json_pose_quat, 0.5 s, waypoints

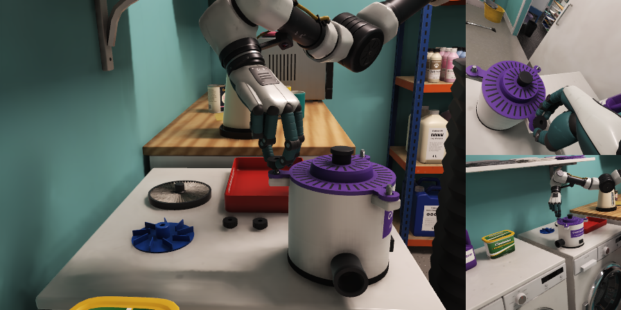R 538 -445 176, -1 0 -100, 57 82 0, 20, tips 14 28 124, 24 62 126, 6 65 125, -10 42 56, -22 42 51. Base. Camera 1108 -275 354, -88 -38 -28, -38 92 -3
{"arm": {"position": [0.538, -0.445, 0.176], "rotation": [0.004, -0.296, -0.955, -0.001], "gripper": 0.020, "thumb": [0.014, 0.028, 0.124], "index": [0.024, 0.062, 0.126], "middle": [0.006, 0.065, 0.125], "ring": [-0.010, 0.042, 0.056], "little": [-0.022, 0.042, 0.051]}, "base": [0.000, 0.000, 0.000]}

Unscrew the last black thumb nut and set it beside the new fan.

{"arm": {"position": [0.538, -0.446, 0.193], "rotation": [0.000, -0.348, -0.938, -0.001], "gripper": 0.007, "thumb": [0.015, 0.043, 0.120], "index": [0.022, 0.055, 0.123], "middle": [0.006, 0.059, 0.123], "ring": [-0.010, 0.043, 0.056], "little": [-0.021, 0.041, 0.052]}}
